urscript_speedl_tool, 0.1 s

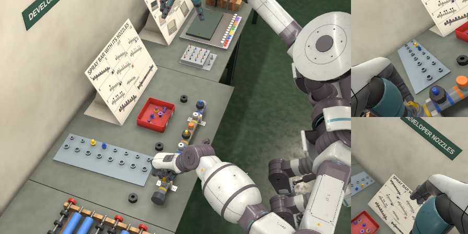R 63 897 1357, 0 100 0, -99 0 10, 119, tips 21 -14 152, 30 130 154, 6 130 155. L 9 1290 885, -3 100 3, 94 4 -35, 0, tips 21 -43 153, 24 -72 156, 9 -55 82. Base. Camera 1398, 3 73 68, 100 -4 0

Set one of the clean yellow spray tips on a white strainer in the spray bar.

speedl(in_tool([0.000, 0.000, 0.000, 0.00, 0.00, 0.00]), a=5) # right
rq_move(0) # right
set_thumb([0.000, 0.000, 0.000]) # right
set_index([0.000, 0.000, 0.000]) # right
set_middle([0.000, 0.000, 0.000]) # right
speedl(in_tool([0.002, 0.000, 0.012, 0.00, 0.00, 0.00]), a=5) # left
rq_move(255) # left
set_thumb([-0.006, 0.025, 0.010]) # left
set_index([-0.006, -0.037, 0.012]) # left
set_middle([0.000, 0.000, 0.000]) # left
set_base([0.000, 0.000, 0.00])
